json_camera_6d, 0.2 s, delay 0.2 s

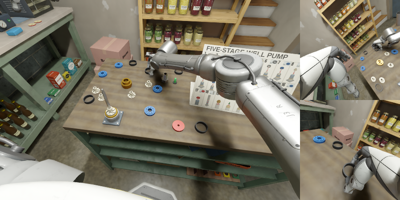R -9 -185 818, -31 65 70, -12 -76 64, 31, tips 14 18 122, 17 83 124, 7 47 80, -11 43 71. L -324 -285 368, 0 65 76, -28 73 -62, 104, tips 9 10 133, 25 -112 135, 6 -113 135, -11 -113 131. Base. Camera 511, 0 -65 -76
{"right": {"position": [-0.009, -0.185, 0.818], "rotation": [-0.943, -0.112, -0.313, -0.124, -0.755, 0.643], "gripper": 0.031, "thumb": [0.014, 0.018, 0.122], "index": [0.017, 0.083, 0.124], "middle": [0.007, 0.047, 0.080], "ring": [-0.011, 0.043, 0.071]}, "left": {"position": [-0.324, -0.285, 0.368], "rotation": [0.959, 0.216, -0.183, -0.283, 0.731, -0.621], "gripper": 0.104, "thumb": [0.009, 0.010, 0.133], "index": [0.025, -0.112, 0.135], "middle": [0.006, -0.113, 0.135], "ring": [-0.011, -0.113, 0.131]}, "base": [0.000, 0.000, 0.000]}

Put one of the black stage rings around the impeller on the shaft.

{"right": {"position": [-0.009, -0.184, 0.818], "rotation": [-0.943, -0.111, -0.313, -0.124, -0.756, 0.643], "gripper": 0.014, "thumb": [0.014, 0.026, 0.125], "index": [0.018, 0.074, 0.122], "middle": [0.007, 0.047, 0.076], "ring": [-0.011, 0.044, 0.069]}, "left": {"position": [-0.324, -0.285, 0.368], "rotation": [0.959, 0.216, -0.182, -0.282, 0.731, -0.621], "gripper": 0.104, "thumb": [0.009, 0.010, 0.133], "index": [0.025, -0.112, 0.135], "middle": [0.006, -0.113, 0.135], "ring": [-0.011, -0.113, 0.131]}, "base": [0.000, 0.000, 0.000]}
